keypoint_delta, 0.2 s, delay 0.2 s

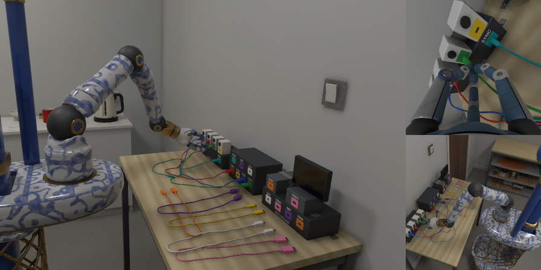R 22 465 1440, 81 50 31, -47 87 -18, 3, tips 0 -9 147, 9 5 147, -8 6 148. Base. Camera 547, 1 27 96, 100 -4 0

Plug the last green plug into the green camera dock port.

R503498501498504499502496501t500507497i492495497m509494496 B500500500
